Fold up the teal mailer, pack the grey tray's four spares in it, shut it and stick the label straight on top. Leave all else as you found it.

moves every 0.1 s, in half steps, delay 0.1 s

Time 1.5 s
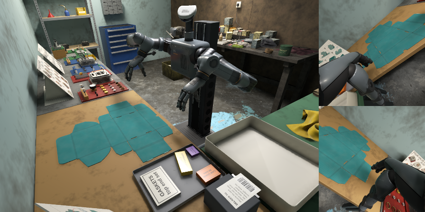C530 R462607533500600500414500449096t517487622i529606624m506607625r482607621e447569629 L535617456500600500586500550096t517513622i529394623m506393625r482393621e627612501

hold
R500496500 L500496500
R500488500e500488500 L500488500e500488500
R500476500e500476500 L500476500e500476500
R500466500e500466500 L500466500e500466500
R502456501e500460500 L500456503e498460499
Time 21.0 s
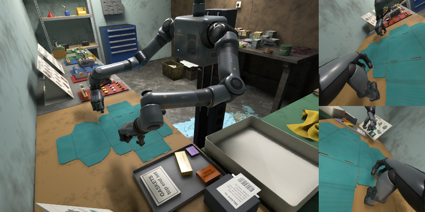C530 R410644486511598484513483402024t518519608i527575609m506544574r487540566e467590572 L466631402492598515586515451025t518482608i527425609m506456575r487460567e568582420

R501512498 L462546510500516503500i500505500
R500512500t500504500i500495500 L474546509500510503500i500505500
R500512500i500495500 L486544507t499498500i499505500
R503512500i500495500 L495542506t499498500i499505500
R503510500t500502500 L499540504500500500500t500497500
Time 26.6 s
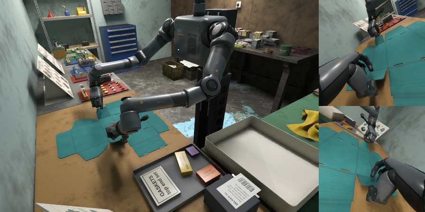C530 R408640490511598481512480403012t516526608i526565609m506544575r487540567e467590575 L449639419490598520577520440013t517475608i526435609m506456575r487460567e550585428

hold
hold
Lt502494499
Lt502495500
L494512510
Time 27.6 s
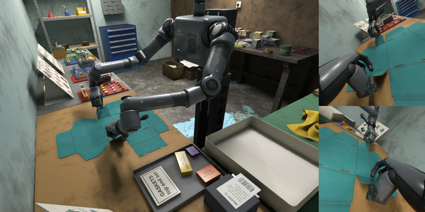C530 R408639489512597480511479403009t518528606i526565609m506544575r487540567e467590575 L449638420489597520577521440007t519469604i526435609m506456575r487460567e550585428

R524486460470502495500 L479488537519496524500t499499504
R524494460468504494500 L477494538520498523500t499500504
R524504457473504495500t500498503 L475504541519498521500t498503505
R522512456477502496500t499495504 L472514547514498517500t498506505
R526518451486502498500t498493503 L468524552508498509500t497507505
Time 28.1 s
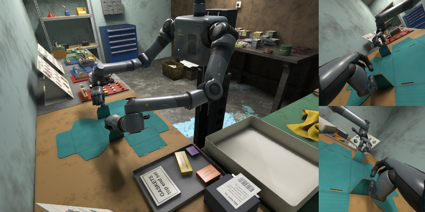C530 R414633479514589457508455411001t521537604i526565609m506544575r487540567e472595574 L443633429470589535572545447003t519466605i526435609m506456575r487460567e553591432

R530520447t497494502 L468522555t498505502
R530530450t497495502 L474530551t499503501
R527538454t498495502 L478538544
R520546465500500500500t498497501 L483546535
R515540476 L487538524t501500499
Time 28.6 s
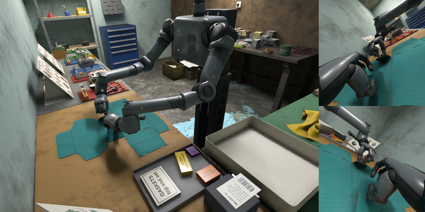C530 R422640466515586451507450414010t517528608i526565609m506544575r487540567e476597567 L436640442466586538570550450012t516474610i526435609m506456575r487460567e548594439

R506488500506500500500 L502486504497500495500t501499499e509496487
R503438521513498501500 L518438492492500491500t501498498
R504416538516498503500t501500500 L536416483491500489500
R518424553516498503500t501501499 L554424486492502488500
R533456569514498502500 L574456490492502488500t500499500
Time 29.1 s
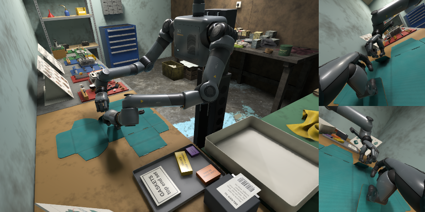C530 R423636466515589457508455411011t516527608i526565609m506544575r487540567e476598571 L437636444470589534573544448011t517473608i526435609m506456575r487460567e553593435

R544492581514498502500 L590490494491502489500
R548512584513498501500 L598510497491502489500
R551516584513498501500t500501500 L599516499494502489500
R551522584513498501500 L598522500494502489500
R550528583513498501500 L595526500492502491500
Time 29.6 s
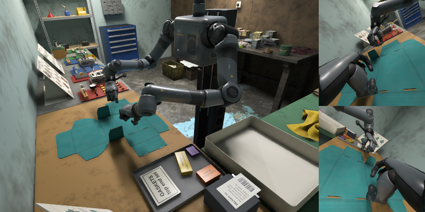C530 R435630489513595470510469405010t517527607i526565609m506544575r487540567e483601592 L463630441482595526576531443010t517472608i526435609m506456575r487460567e575594429

R550532580510498501500 L594532502494502492500
R551536579510498501500 L594536502497502492500
R552538577510498501500 L594536502497502492500
R549538572508498499500 L587538504494502492500
R538544551507498498500 L564546505
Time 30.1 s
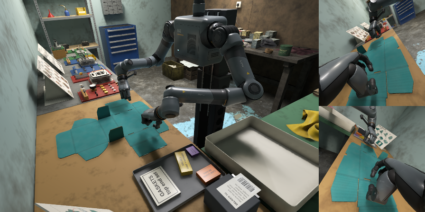C530 R447638510511597479511478403010t517528607i526565609m506544575r487540567e497601611 L486638442488597521578522441010t517472608i526435609m506456575r487460567e598592431

R523548528 L537548506498500496500
R509534511503500500500 L514534502
hold
R500502500
hold
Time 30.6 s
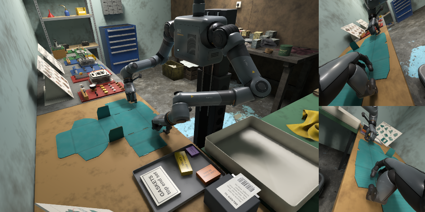C530 R454648520512598483511482402010t517528607i526565609m506544575r487540567e503600616 L499648443492598519578518440010t517472608i526435609m506456575r487460567e605591434

hold
hold
R496504505 L501508498
R494514513 L504518493497500500500
R494520513 L504522493
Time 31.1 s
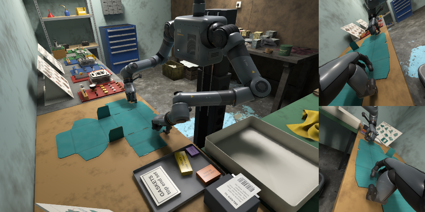C530 R454648520512598483511482402010t517528607i526565609m506544575r487540567e503600616 L499648442492598519578518440010t517472608i526435609m506456575r487460567e605591434

R498518506 L501520498
R501516498 L500516503
R504512493 L496512507
R504508490t500498502 L492508509t500502502
R505508488 L494508510502500501500
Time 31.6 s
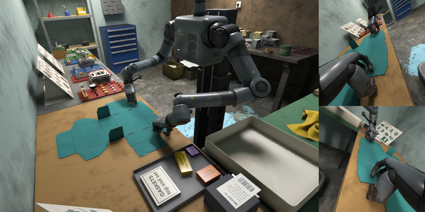C530 R454650522511598484511482402009t517529606i526565609m506544575r487540567e503600616 L499650442492598517578517440009t517471606i526435609m506456575r487460567e605592434

R506506490t500499502 L494506510
R506506490t500499502 L494506510t500501502
R505506491t500499502 L495506509
Rt501499502 Lt501501502
Rt501500502 Lt501500502
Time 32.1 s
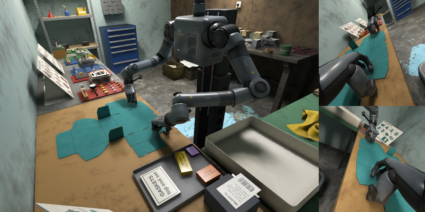C530 R454650520511598484512483402011t517527607i526565609m506544575r487540567e503600616 L498650443492598516578517440011t516473607i526435609m506456575r487460567e605592434

hold
Lt501499501
R504508495t501502501 L498506506t502498501
R505504494500500500500 L496502507503500500500
R507496492t502503501 L495494509t502497501
R508486494 L495486509503498500500
R507476492t502505499 L495476509t503494499
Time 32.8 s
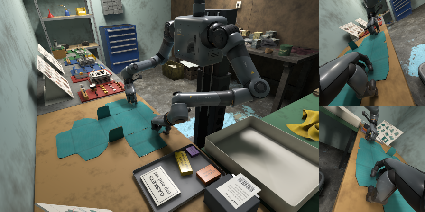C530 R455649519511598484512483402013t516525609i526565609m506544575r487540567e503600616 L498649444492598517578517440013t516475609i526435609m506456575r487460567e604592434

R508470491t503507497 L495468512503500503500t503493497
R509466487496500499500t503508497 L493466515505500504500t503491496
R510464482491500498500t503509496 L490464518506500505500t503490496
R510474482t503510496 L490472518t504489495
R509490487t503511496 Lt504489496
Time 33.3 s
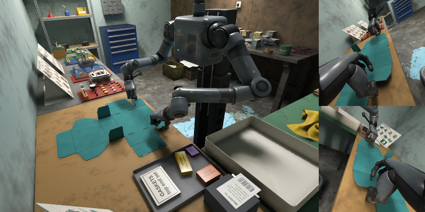C530 R456641518511598482512481403015t517523609i526565609m506544575r487540567e503599617 L497641445490598519578519440014t516477609i526435609m506456575r487460567e605591433

Rt503511496 Lt503489496
hold
Lt502492499
L496506507502498501500
Lt501495500
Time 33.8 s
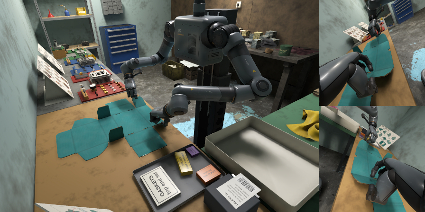C530 R456639517511598481512480403009t518528605i526565609m506544575r487540567e503599617 L496639446490598520578520440008t519470604i526435609m506456575r487460567e605591433

hold
Lt500496501
Rt501505501 L495508506
Lt500497502
Lt500497502
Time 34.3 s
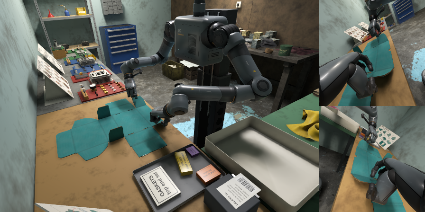C530 R456639517511598481512480403007t519530604i526565609m506544575r487540567e503599617 L497639446489597520578521441007t518470604i526435609m506456575r487460567e606591433

Rt500504502 Lt500498502
R505502488494500498500t500503502 L491502511505500504500t500498502
R511490478483502496500t500503502 L487490521512500513500t500497502
R518482468473504495500t500503502 L482480530519498521500t500497502
R521484463467504495500 L479484537520496526500
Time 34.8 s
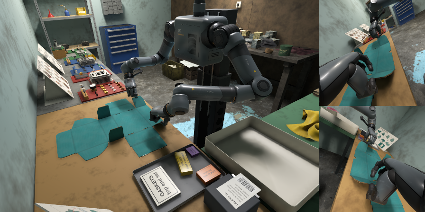C530 R457638516512597478512477403008t518529605i526565609m506544575r487540567e504600617 L496638447487597521577523441009t518471606i526435609m506456575r487460567e607591434

R523492459470502495500 L474492539519496524500
R524504454474502496500t499498504 L472506542517498520500
R525516450481502497500t499495504 L469516548514498515500t499504503
R529522446490502496500t498494504 L467518553t499504502
R530522447t499495502 L470522553t499504501
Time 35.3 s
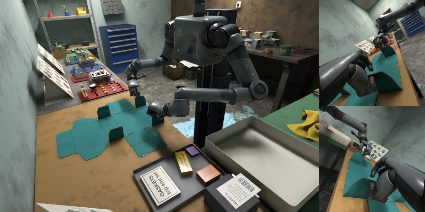C530 R463634504514587453508452413006t518532607i526565609m506544575r487540567e512604613 L489634459467587537571549449006t518468608i526435609m506456575r487460567e607598442

R531532452 L474532549
R525542459499500502500t500497501 L477542541
R518546468e512514474 L482548532t500502500
R510524485504498501500e504506483 L489532519498500499500t500504500i500498500
R501466508514494502500t500499499e480494504 L493488502495504496500t500504500
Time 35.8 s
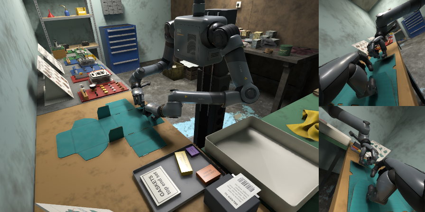C530 R470643492515586451507450414011t517527609i526565609m506544575r487540567e514608605 L482644471466586538571550450010t517472608i526435609m506456575r487460567e601603447

R492424525522488506500i500501500e459484517 L498456490494506492500t500506500i500496500
R489416531525486508500 L497442485494506492500t500505500i500496500
R494432532525482508500t500498499i500503500 L496442486492508491500t500505500i500496500
R497460531525478511500 L492448485489510491500i500496501
R497482531524476513500t500496499i500504500 L483456486487510491500t500503499i500495500
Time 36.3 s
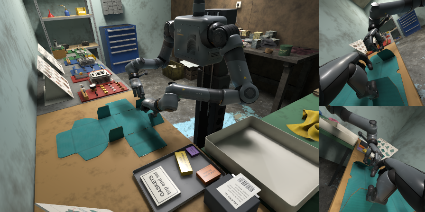C530 R469628498514594470520468407013t517526608i526566609m506544575r487540567e503604608 L481634469474590534571542443020t517480608i526430609m506456575r487460567e598600440

R499494531522476514500i500503500 L475468486487512491500
R501500530522476514500t500496500i500504500 L471478488487512491500t500503500i500496500
R501504530524474515500i500503500 L468488488487512491500t500503500i500496500
R500516527519478514500t500500501i500500501 L467492490485512493500t500504502i500496502
R501538517512486508500i500499500 L465496491485512493500t500504503i500495503
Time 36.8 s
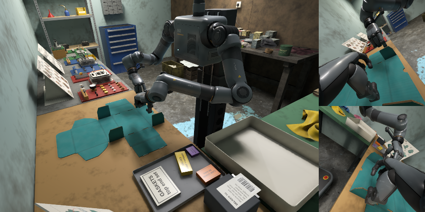C530 R469627508504600494544493410020t517521607i526571609m506544575r487540567e491598610 L475626465485596524567528431027t517484608i527424609m506456575r487460567e585596432

R501550508506494502500t501504500i500496500 L465496491485512493500t500504504i500496504
R500546503i500497499 L465496491485514493500t500505505i500496505
R500532500t500501500i500499500 L464500490485514493500t500504505i500496505
R500516500t500501499i500498499 L461504490485512493500t500505506i500496506
Rt500505498i499494498m500500498r500500498 L458510490485510493500
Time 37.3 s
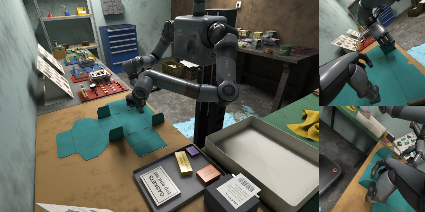C530 R469637510501600500550500413015t517524608i526568609m506544575r487540567e491598610 L466626462495599511559512420037t517490614i527417615m506456575r487460567e568591428

Rt500500499i500500501m500500501r500501500 L457520489487510494500t500504507i500496506
Rt500503500i500497500m500500499r500500499 L455530490490508496500t500502504
Rt500498501i500503501m500500501r500500501 L458540490493506499500t501503505i500497505
Rt500499501 L463544491i500498502
L464546493t500506502i500495502
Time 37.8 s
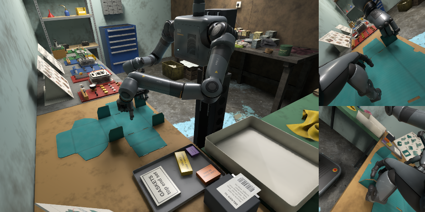C530 R469638510501600500549500413012t517526607i526565608m506544574r487540566e491598610 L454632459500600501553501415046t516496622i527411624m506456575r487460567e552588430

L467546495500500500500t500504500i500497500
L474542496t500505500i501496500
L483536498t500503500
L493532499
L500524500
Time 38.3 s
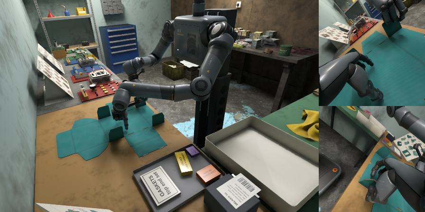C530 R469638510501600500549500413014t517525607i526568609m506544575r487540566e491598610 L446643457501600501552501415054t517502623i528406625m506456575r487460567e544588435

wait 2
L501510498
hold
Li500499500
hold
R497500497
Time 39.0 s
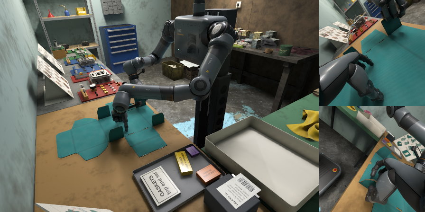C530 R469638510501600500549499413014t517525607i526568609m506544575r487540566e491598610 L446646457500600501552501415056t517503624i528405625m506456575r487460567e543588436

hold
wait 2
L501514498
L501520498
L501526498i500499501
L501530498
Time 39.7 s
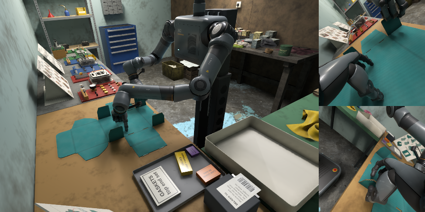C530 R469638510500600500549499413014t517525607i526568609m506544575r487540566e491598610 L446646457500600501552501415056t517503624i528405625m506456575r487460567e543588436

Li500498500
Li501496499
Lt500495501i500501500m500500499
Lt500490501i500505500m500500497r500500497
Rt500501500i500499500 L503532497
L503534497t500491501m500500497r500500497
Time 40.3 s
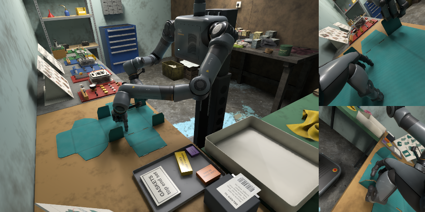C530 R469638510500600500549499413014t517525607i526568609m506544575r487540566e491598610 L446646457500600501552501415056t517504623i528406625m506456573r487460565e543588436

Rt501505499i500496499m500500498r500500499 L503536497t500493501i500504501m500500497r500500497
R496504499t500503500i500497500m500500501r500500501 Lt500494501i500503501m500500497r500500497
Rt500504500i500496500m500500501 Lt500495501i500502501m500500497
Ri500496501m500500501r500500501 Lt500496501i500501500m500500499r500499499
Rt500503500i500496500 Lt500497501m500500501r500499501
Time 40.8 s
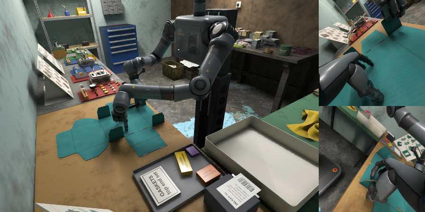C530 R470638511500600500549499413009t518529607i526564609m506544575r487540567e491598610 L446646458499600502552502415057t517504623i528406625m506456569r487460561e542588436

R493504499502500501500i500495500 Lm500500502r500500502
Rt500502500i500495500 Li500499500m500500502
Rt500502500i500495500 Lm500500502r500500502
Rt500503500i500495500 Lt500497500m500500502r500500502
Rt500503500i500495500 Lm500500502
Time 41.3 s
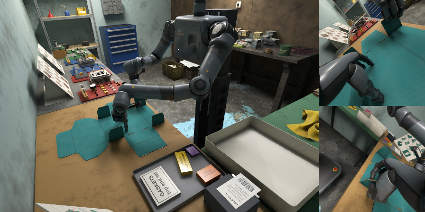C530 R469638511499600500549500413001t518532608i525556609m506544575r487540567e491598610 L446646458499600502552502415057t517505624i528407625m506456571r487459563e542588436

R494502498t500504500i500495500
R481492491501500496500t500502498i500498498m500500499r500500499 Lm500500501r500500501
R466482481504500493500t501508496i500494495m500500497r500500497
R456480475505502491500t502514492i499489491 Lm500500501
R451484474505502491500t502516491i499487490m500500497r500500497
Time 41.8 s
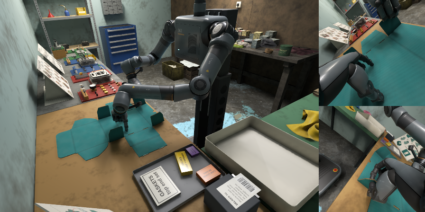C530 R466635509503600502549500413000t518535607i524552607m506544573r487540565e488597608 L446646458499600502552502415057t517505623i528406625m506456573r487459565e542588436

R448488471505500491500t502517491i499486491m500500497r500500497e464498453
R447492470505500491500t502518491i499486491m500500497r500500497 L508538499
R447500470505500491500m500500497r500500497 L510538498
R448510471505500491500i499486491m500500497r500500497
R450520472505500491500m500500497
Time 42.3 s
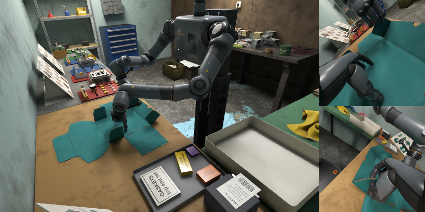C530 R454632503511599506549500413000t518536607i524551607m506545569r487540561e478596596 L445646458499600500553501415059t516505623i528403625m506456574r487459565e542588436

R453532475505500491500m500500497r500501497
R459538477504500493500 L510540495
R466538481504500493500t503514493i499487491m500500498
R481526491t501506498i499494497m500500501r500500501
R497512500502500501500t499499500i500501500r500499502 Lr500500501
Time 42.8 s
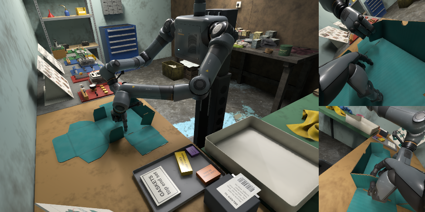C530 R445636497518598510549500413000t517537606i524551608m506545565r487541558e472593584 L445646458499600500553501415058t516504623i528402625m506456574r487459565e542588437

R506502505t499498500
R508494507499500502500t499500500i500500499
R503480505497500503500t500499500i500501500
R503468505t500499500
R499464507499500502500t500492501i501511500m500499502r500500502
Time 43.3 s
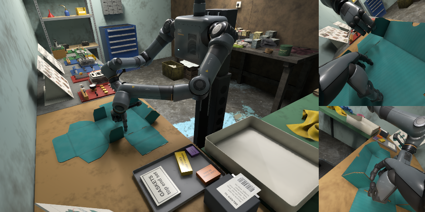C530 R447632499515598509549500413000t516535606i524552608m506545566r487540560e473594587 L445646458499600500553501415059t516504623i528402625m506456574r487459566e542588436

R492468512497504500500t501491501i501512501m500499505r500500504
R470482532492512501500t501494501m500500506r500500505
R447500552483518501500t501499500m500500505r500500505
R434516564482520503500m500500504
R431530564483518501500
